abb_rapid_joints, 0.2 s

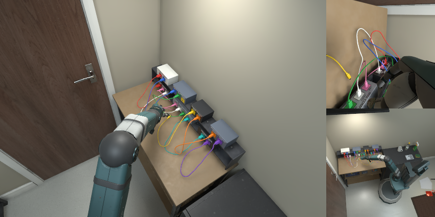R joints 46 38 96 -7 -69, 527 -514 171, -4 -76 -65, 99 5 -12, 17, tips 15 25 125, 15 69 125, 6 44 73. Torso joints 619. Base. Camera -18 -142 977, 54 -35 -76, -52 -86 3
MoveAbsJ [45.6,37.8,95.6,-7.2,-68.7], vmax, fine, tool0;
g_MoveTo 16.7;
Set_thumb [15.4,24.9,124.6];
Set_index [15.1,69.2,125.1];
Set_middle [6.4,44.0,73.5];
Set_torso [619.1];
Set_base [0.0,0.0,0.0];

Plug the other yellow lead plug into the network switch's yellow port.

MoveAbsJ [43.1,43.1,97.4,-19.7,-67.6], vmax, fine, tool0;
Set_thumb [15.3,24.7,124.6];
Set_index [15.0,69.0,125.0];
Set_middle [6.3,44.2,73.2];
